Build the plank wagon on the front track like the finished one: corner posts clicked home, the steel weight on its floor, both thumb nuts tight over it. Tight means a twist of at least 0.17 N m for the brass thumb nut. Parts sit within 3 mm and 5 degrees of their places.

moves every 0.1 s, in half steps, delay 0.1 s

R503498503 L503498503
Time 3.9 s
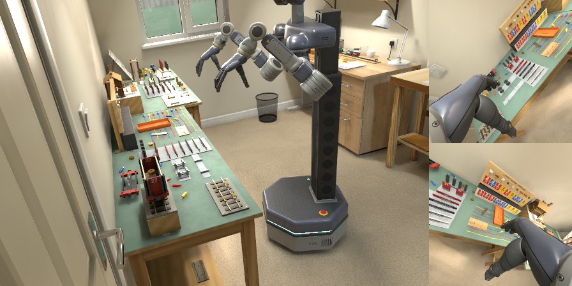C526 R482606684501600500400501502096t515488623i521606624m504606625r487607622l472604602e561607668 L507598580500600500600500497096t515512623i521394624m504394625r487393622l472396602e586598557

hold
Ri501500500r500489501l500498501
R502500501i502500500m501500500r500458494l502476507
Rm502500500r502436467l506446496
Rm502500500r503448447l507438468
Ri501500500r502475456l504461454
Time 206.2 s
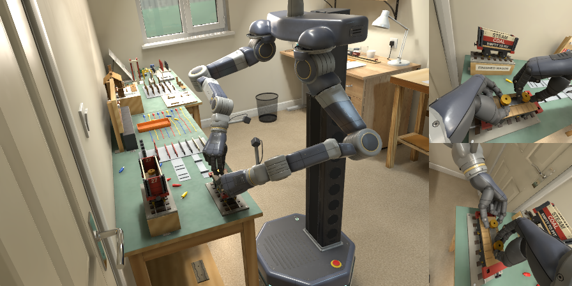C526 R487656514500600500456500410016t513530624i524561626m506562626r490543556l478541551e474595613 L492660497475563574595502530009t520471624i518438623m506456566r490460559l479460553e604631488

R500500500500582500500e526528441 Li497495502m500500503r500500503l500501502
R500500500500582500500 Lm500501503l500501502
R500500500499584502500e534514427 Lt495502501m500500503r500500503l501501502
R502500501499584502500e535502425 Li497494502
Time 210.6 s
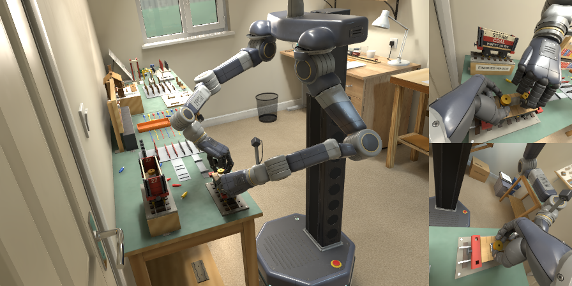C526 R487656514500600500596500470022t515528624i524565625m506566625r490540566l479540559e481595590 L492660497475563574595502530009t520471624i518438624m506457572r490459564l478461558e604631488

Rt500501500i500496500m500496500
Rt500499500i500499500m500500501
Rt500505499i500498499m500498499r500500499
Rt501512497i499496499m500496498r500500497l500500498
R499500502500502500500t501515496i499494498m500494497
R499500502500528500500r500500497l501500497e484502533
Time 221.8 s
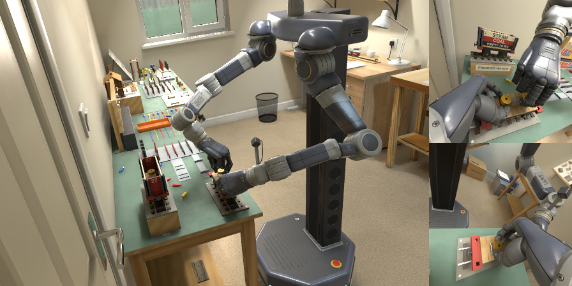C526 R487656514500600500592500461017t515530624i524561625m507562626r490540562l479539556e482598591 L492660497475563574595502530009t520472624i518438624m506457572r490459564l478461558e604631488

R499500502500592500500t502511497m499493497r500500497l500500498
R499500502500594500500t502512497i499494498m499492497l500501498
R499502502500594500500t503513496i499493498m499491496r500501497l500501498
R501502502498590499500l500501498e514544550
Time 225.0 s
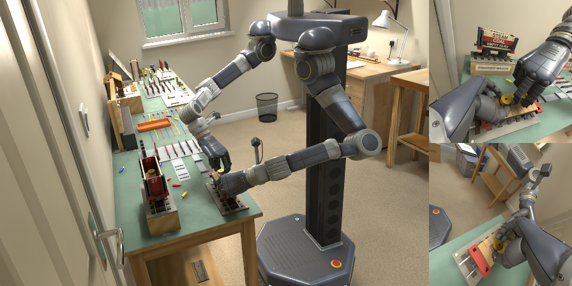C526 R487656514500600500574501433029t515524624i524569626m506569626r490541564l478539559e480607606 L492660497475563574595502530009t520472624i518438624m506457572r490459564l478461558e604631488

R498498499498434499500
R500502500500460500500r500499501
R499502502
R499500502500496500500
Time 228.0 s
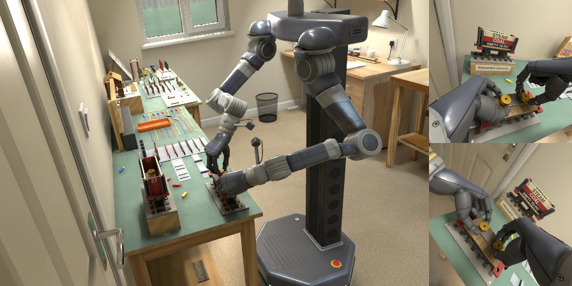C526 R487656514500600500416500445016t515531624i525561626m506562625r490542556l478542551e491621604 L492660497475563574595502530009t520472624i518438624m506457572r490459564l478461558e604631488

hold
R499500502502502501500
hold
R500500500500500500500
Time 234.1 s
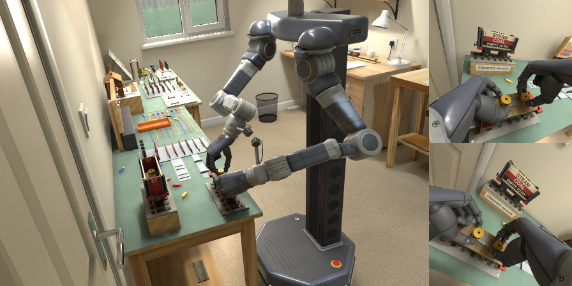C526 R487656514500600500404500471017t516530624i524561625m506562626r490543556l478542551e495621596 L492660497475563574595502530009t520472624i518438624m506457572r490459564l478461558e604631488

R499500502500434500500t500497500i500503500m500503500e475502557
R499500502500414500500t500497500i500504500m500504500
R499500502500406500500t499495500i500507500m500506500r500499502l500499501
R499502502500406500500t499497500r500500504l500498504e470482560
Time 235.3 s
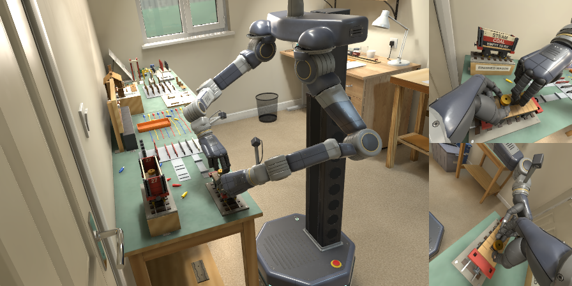C526 R487656514500600500559500419030t515525624i524569626m506570626r490540565l478540558e481610610 L492660497475563574595502530009t520472624i518438624m506457572r490459564l478461558e604631488

R501500498498406499500r500500501
R501500498498412499500l501499501
R500500500500434500500
R498500501500460500500
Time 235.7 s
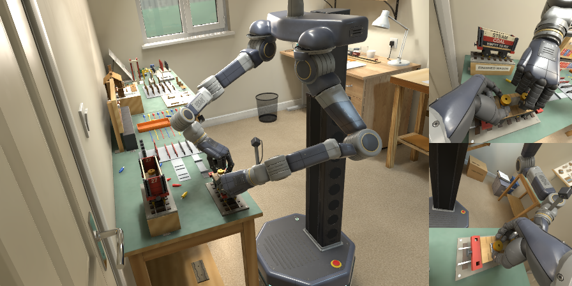C526 R487656514501600500596499473030t515525624i524569626m506570626r490540566l478539560e484601590 L492660497475563574595502530009t520472624i518438624m506457572r490459564l478461558e604631488

R497500503499482502500
R498500501499494502500
hold
hold
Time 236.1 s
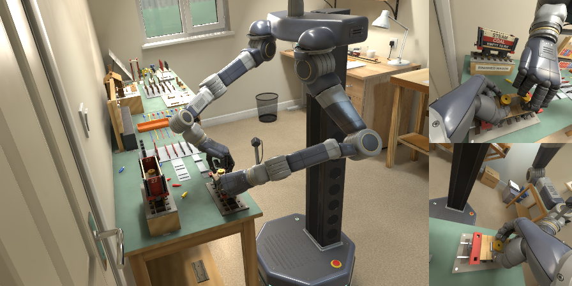C526 R487656514500600500599500486030t515525624i524569626m506570626r490540566l479539560e487598583 L492660497475563574595502530009t520472624i518438624m506457572r490459564l478461558e604631488

Rt500505500i499494500m500494500
hold
Rt500505500i500493500m500494500
Rt500504500i500494500m500494500
Rt500499500i500499500m500494500
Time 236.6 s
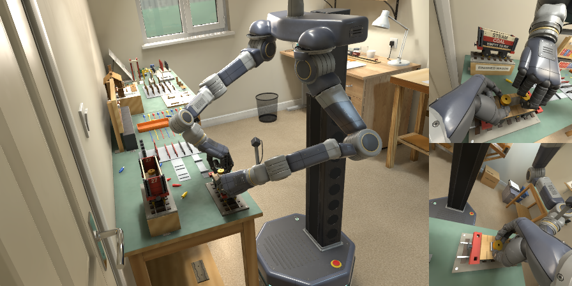C526 R487656514500600500599500486020t515529624i524564626m506564626r490540566l479539560e487598583 L492660497475563574595502530009t520472624i518438624m506457572r490459564l478461558e604631488

Rm500497499
R499502502t500506498i499495498r500500499l500500499
Rt501511497i499492498m500496497r500500497l500500497
R498500501500512500500t501512497i499492498m500495497l501500497e489500516
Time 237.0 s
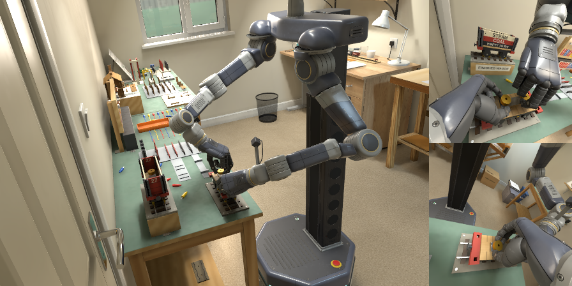C526 R487656514500600500599500486018t515529624i524562626m506561626r490540566l479539559e487598583 L492660497475563574595502530009t520472624i518438624m506457572r490459564l478461558e604631488

R498502501500546500500t501510498m500495498r500500497
R499502504500576500500t501510498r500500497l501501497
R499500504500590500500t502512497i499492498m500494498e473546603
R499500502500594500500t503513496i499492497r500500497
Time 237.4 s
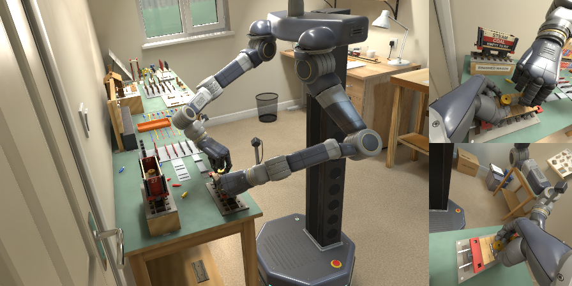C526 R487656514500600500586500449017t514530624i524562626m506561625r490540562l479540555e483603594 L492660497475563574595502530009t520472624i518438624m506457572r490459564l478461558e604631488

R499500502500592500500t504514496i498491497m500492497r500500497l500500498
R499500502498592499500l500500498
R501500502498590499500r500501497l500500498
R501500502498588499500l500501498e521540534
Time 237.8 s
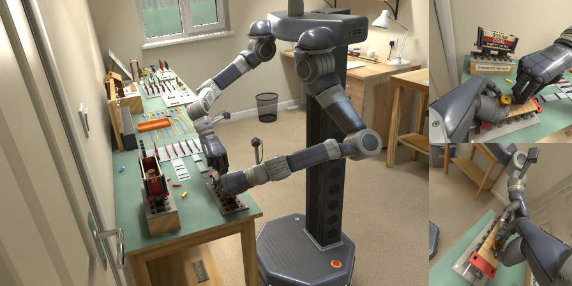C526 R487656514500600500534500406016t514530624i524562626m507561625r491540559l479540553e481610612 L492660497475563574595502530009t520472624i518438624m506457572r490459564l478461558e604631488

R501500502500590500500
R502500501500592500500
R502500501500592500500r499501499l500501499
R502500501500592500500
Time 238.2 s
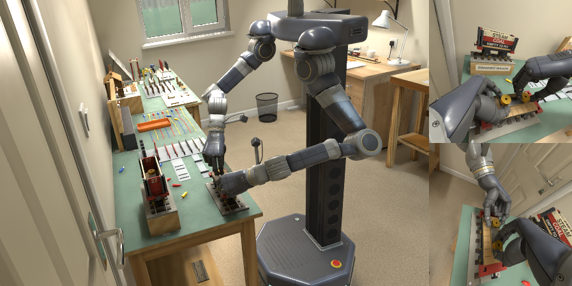C526 R487656514500600500468500405016t514530624i524562626m507561625r491541557l479541551e486618616 L492660497475563574595502530009t520472624i518438624m506457572r490459564l478461558e604631488

R500500500500592500500
R500500500499592502500t504514496m499493497r500502499e526508433
R500500500499594502500
R500498500500584500500
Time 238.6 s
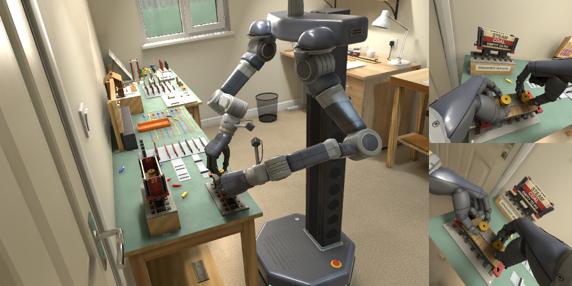C526 R487656514500600500415500447016t515530624i524562626m506561625r490542556l478542551e492622605 L492660497475563574595502530009t520472624i518438624m506457572r490459564l478461558e604631488

R501498498500550500500
hold
R500498500
hold
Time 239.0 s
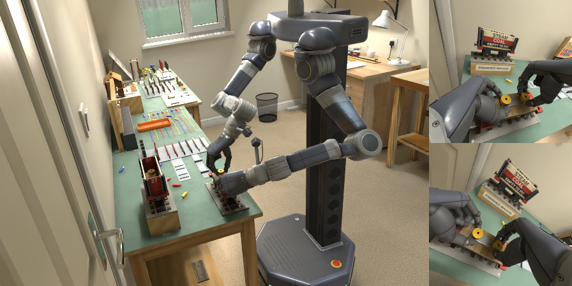C526 R487656514500600500403500476016t515530624i524562626m506560625r490543555l478542551e496622596 L492660497475563574595502530009t520472624i518438624m506457572r490459564l478461558e604631488

hold
hold
R500500500502490501500t502510497i499493498m500496498
R500500500502472501500t501503499i500498499m500499499e487498523
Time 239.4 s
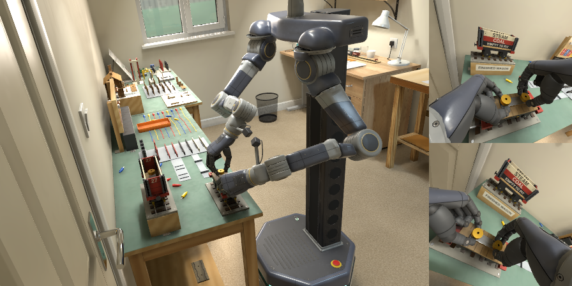C526 R487656514500600500403500475016t515530624i524562626m506560625r490543555l478542551e496622596 L492660497475563574595502530009t520472624i518438624m506457572r490459564l478461558e604631488

R500500500500444500500t500499500i500501500m500501500
R500500500500418500500t499498500i500502500m500503500e471502569
R501500502501408498500t499497500i500503500m500504500
R501500502501406498500t499496500i500505500m500505500
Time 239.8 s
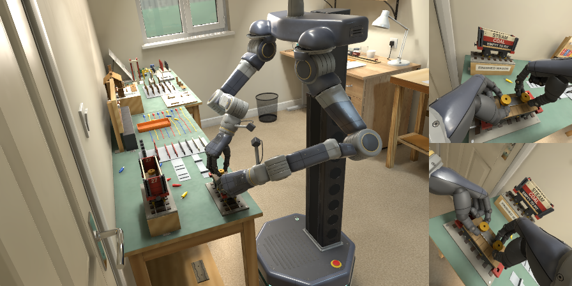C526 R487656514499600501426500433020t516528624i524564626m506563625r490543555l478542551e492622605 L492660497475563574595502530009t520472624i518438624m506457572r490459564l478461558e604631488

R500500500498404499500t500496500i500506500m500507500r500499502l500499501e469478553
R498500501498406499500t500498500i500504500r500498506l500498505
R498500501500408500500m500502500r500498504l500498504
R498502501500410500500r500498507l501499506
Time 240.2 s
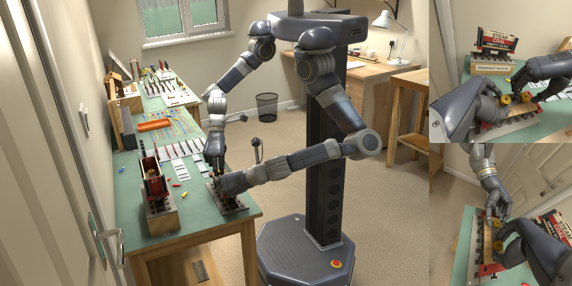C526 R487656514500600500488500401031t515524624i524570626m506570625r490541559l478540553e485618616 L492660497475563574595502530009t520472624i518438624m506457572r490459564l478461558e604631488

R496500501501410498500
R498500499501410498500r500500504l501500504
R501500498498408499500r500500502l500500502
R500500500498406499500r500500502
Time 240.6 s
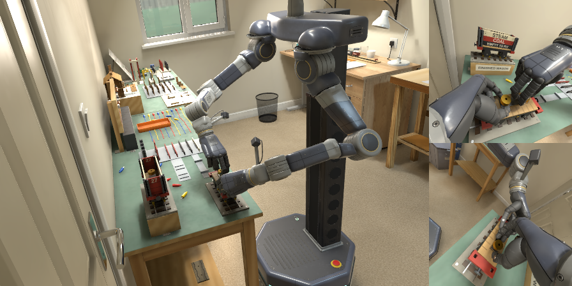C526 R487656514500600500553500415030t515524624i524570626m506569625r490540565l479539559e481611611 L492660497475563574595502530009t520472624i518438624m506457572r490459564l478461558e604631488

R500500500500404500500
R501500498500406500500
R501500498500424500500
R500500500500448500500
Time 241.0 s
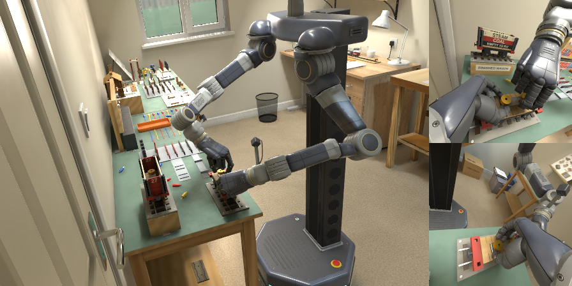C526 R487656514500600500595500469030t515524624i524570626m506569625r490540566l479539559e484602592 L492660497475563574595502530009t520472624i518438624m506457572r490459564l478461558e604631488

R499502504500474500500
R497502503500492500500
hold
hold
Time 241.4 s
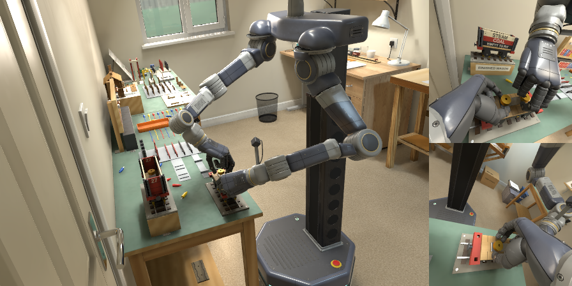C526 R487656514501600500599499486030t515524624i524570626m506569625r490540566l479539559e487598583 L492660497475563574595502530009t520472624i518438624m506457572r490459564l478461558e604631488

R500500500t500502500i500496499m501498500
Rt500505500i500493499m501495500
Ri500494500
R499500502t500504500i500496500m500495500
Rt500504500i500496500m500495500
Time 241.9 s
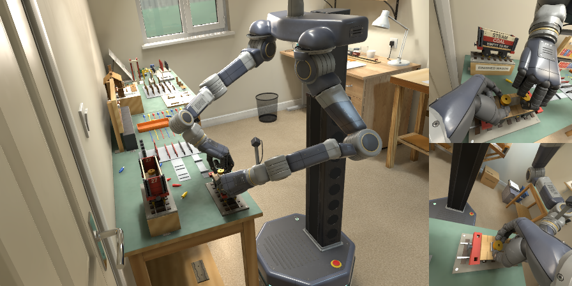C526 R487656514501600500599499486021t515528624i524564625m507565625r490540566l479539559e487598583 L492660497475563574595502530009t520472624i518438624m506457572r490459564l478461558e604631488

Rt500499500i500494500m500495500
Rt500501500i500499500m500499500
Rt501507498i499498499m499497498r500500499
Rt501514496i499496498m499495497r500500497l500500497
Rt501515496i499494498m499493497l501500497
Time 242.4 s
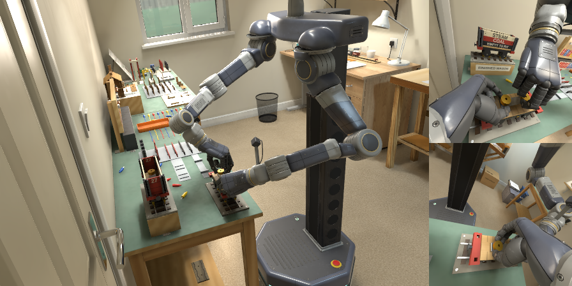C526 R487656514501600500599499486018t515529624i524562625m506563625r490540566l479539559e487598583 L492660497475563574595502530009t520472624i518438624m506457572r490459564l478461558e604631488

R500500500500502500500r500500497
R500500500500530500500i498493498r500500497l501501498e480512540
R499502502500568500500r500500497l500500498
R499500504500588500500r500500497l500500498
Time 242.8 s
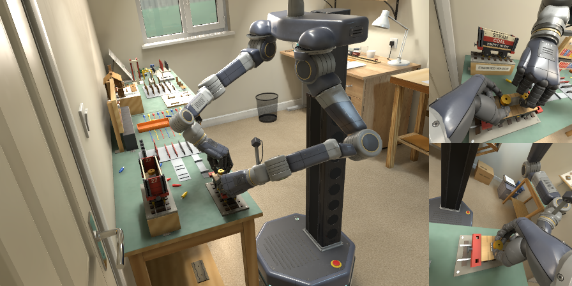C526 R487656514500600500595500470016t515531624i524562625m506562625r490540562l479540556e485599587 L492660497475563574595502530009t520472624i518438624m506457572r490459564l478461558e604631488

R499500502500592500500r500500497l500500498
R500502500500592500500e493538588
R499500502500592500500r500501497l500501498
R499500502500590500500
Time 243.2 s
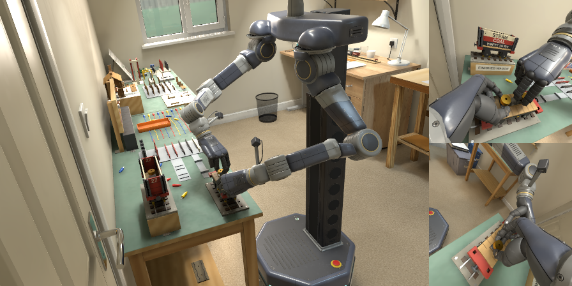C526 R487656514500600501554501416016t515531624i524562625m505562625r491540559l479540553e481609607 L492660497475563574595502530009t520472624i518438624m506457572r490459564l478461558e604631488

R502500501500588500500e518536539
R500500500500588500500i499492497r499501499l500501499e528544519
R500500500500590500500
R500500500500592500500
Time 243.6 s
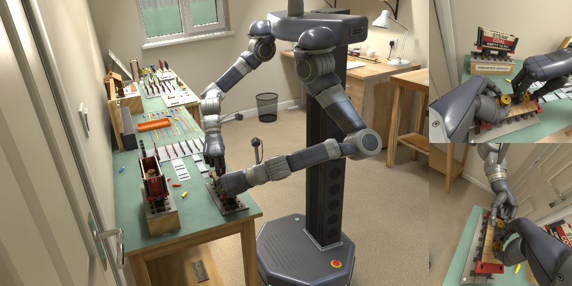C526 R487656514500600500490500400016t514531624i524562625m505562625r490541557l478541552e484617616 L492660497475563574595502530009t520472624i518438624m506457572r490459564l478461558e604631488

R500500500500592500500r500502499
R498500499500592500500
R498500499502594501500e526506435
R498500499502594501500
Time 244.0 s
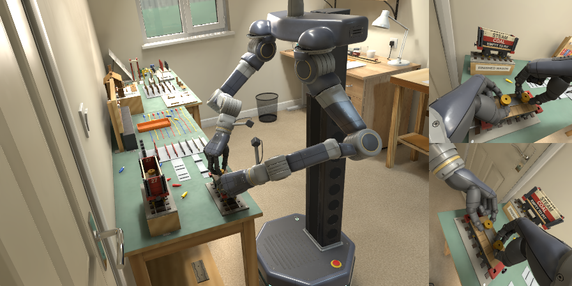C526 R487656514501600499429500429016t514531624i524562625m505562625r490543556l478542551e491623610 L492660497475563574595502530009t520472624i518438624m506457572r490459564l478461558e604631488

R498500499502592501500
R499498502501564502500
R499498502501528502500
R499500502500506500500t502512497i498493498
